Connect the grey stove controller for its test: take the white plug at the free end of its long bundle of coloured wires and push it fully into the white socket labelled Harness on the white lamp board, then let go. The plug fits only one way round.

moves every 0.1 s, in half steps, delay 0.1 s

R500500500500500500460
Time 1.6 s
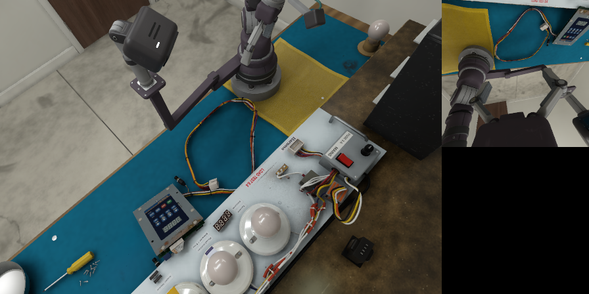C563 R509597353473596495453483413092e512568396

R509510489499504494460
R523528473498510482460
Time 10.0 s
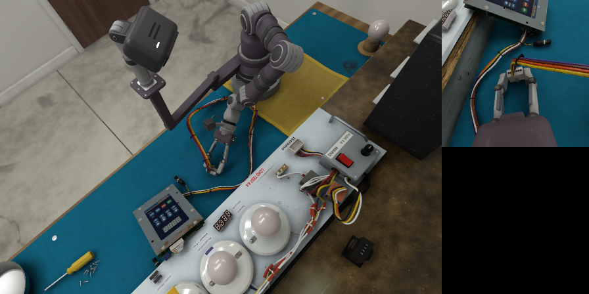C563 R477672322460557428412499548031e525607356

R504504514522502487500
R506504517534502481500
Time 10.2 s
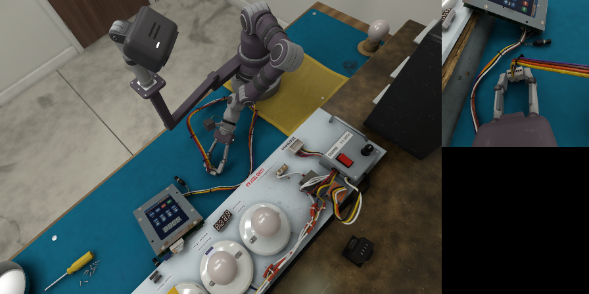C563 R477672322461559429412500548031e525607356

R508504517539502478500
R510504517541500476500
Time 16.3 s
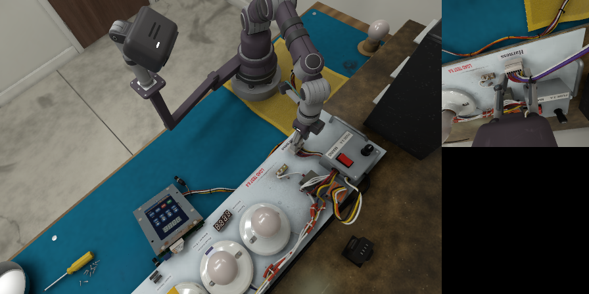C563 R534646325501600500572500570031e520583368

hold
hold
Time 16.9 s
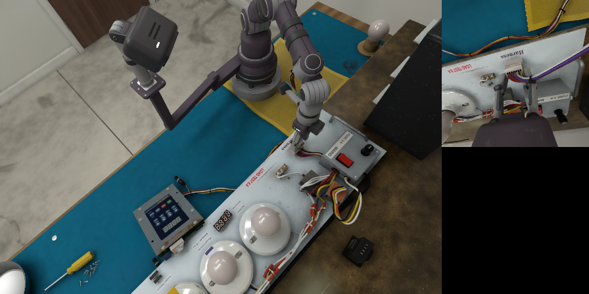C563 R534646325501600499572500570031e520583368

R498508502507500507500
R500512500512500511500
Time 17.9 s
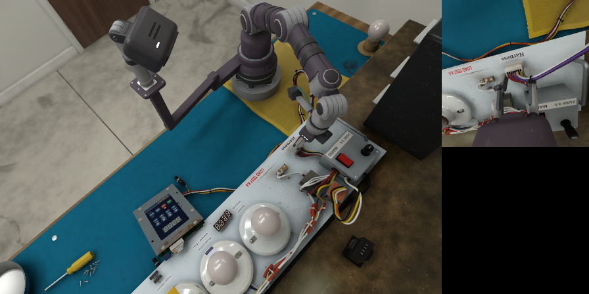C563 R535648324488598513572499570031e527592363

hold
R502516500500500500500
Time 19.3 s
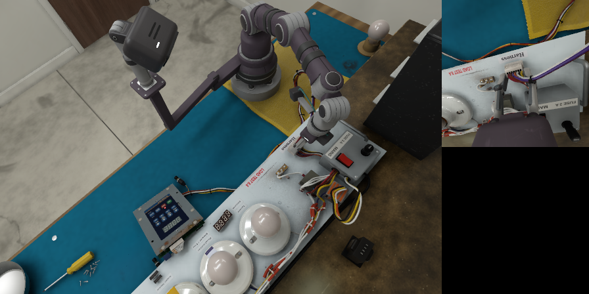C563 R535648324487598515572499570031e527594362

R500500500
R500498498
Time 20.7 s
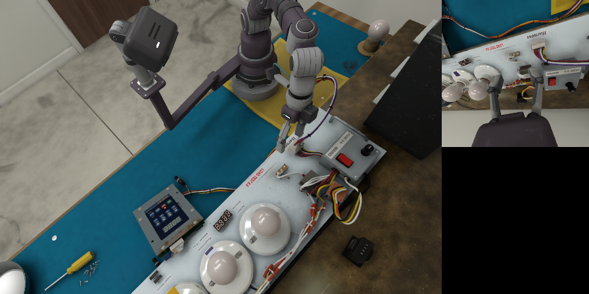C563 R524625315497598479573517566050e519579372

R482494486481500495500
hold
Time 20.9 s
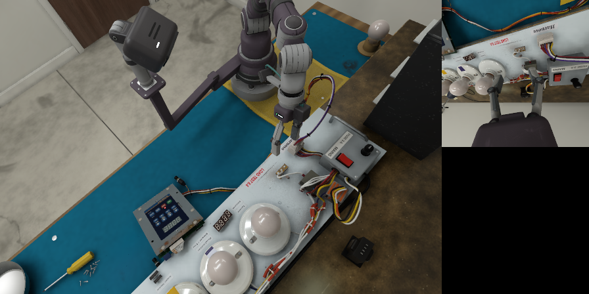C563 R522624313500596471573520565050e516577374

hold
hold
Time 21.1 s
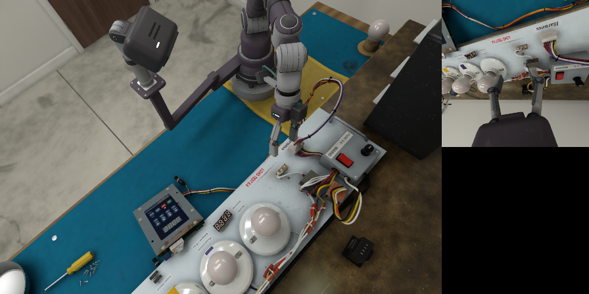C563 R521624313500595468574521564050e515576375

hold
hold
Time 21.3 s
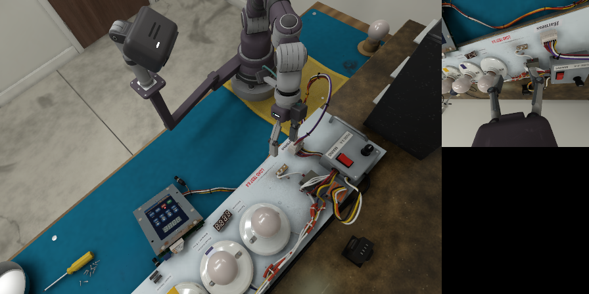C563 R521624313500595468574521564050e515576375

hold
hold
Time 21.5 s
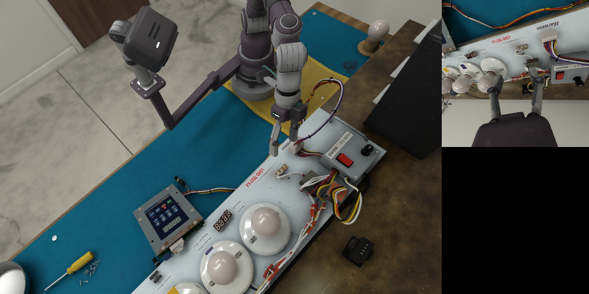C563 R521624313500595468574521564050e515576375

hold
hold
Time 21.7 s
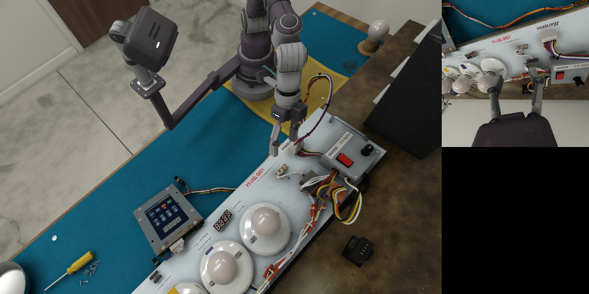C563 R521624313500595468574521564050e515576375

hold
hold
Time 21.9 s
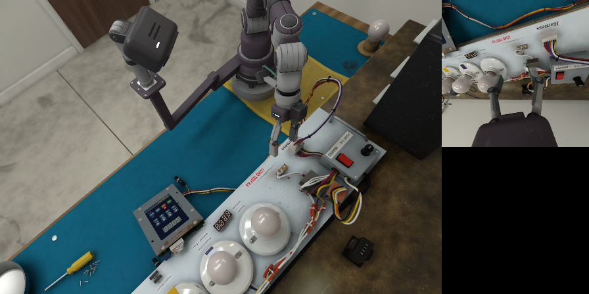C563 R521624313500595468574521564050e515576375

hold
hold
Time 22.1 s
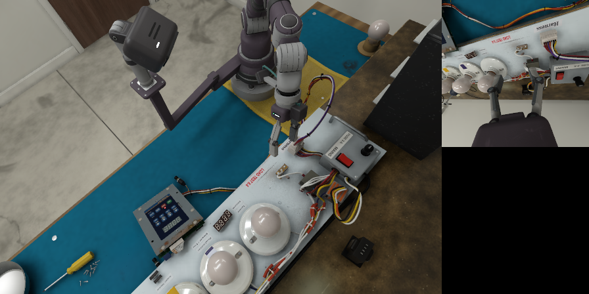C563 R521624313500595468574521564050e515576375

hold
hold
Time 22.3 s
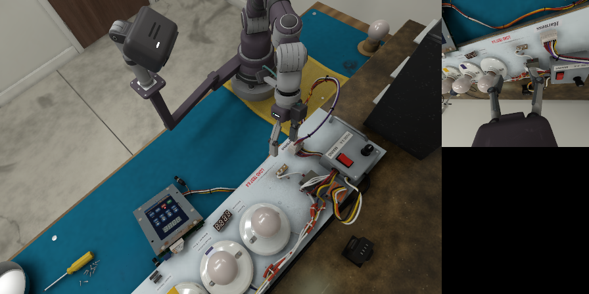C563 R521624313500595468574521564050e515576375

hold
hold
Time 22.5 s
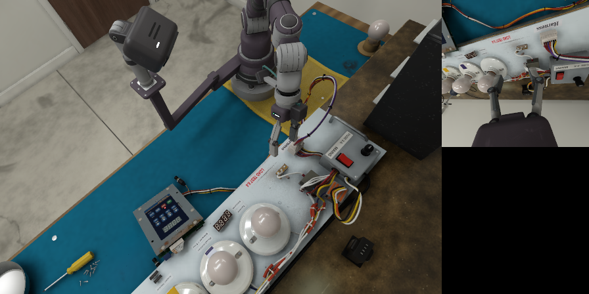C563 R521624313500595468574521564050e515576375

hold
hold
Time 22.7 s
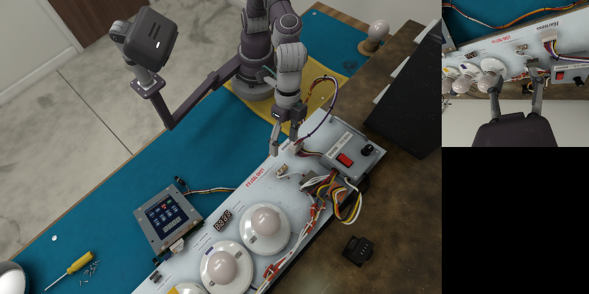C563 R521624313500595468574521564050e515576375

hold
hold
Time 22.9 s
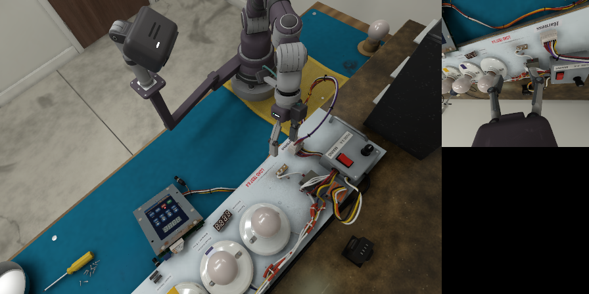C563 R521624313500595468574521564050e515576375

done
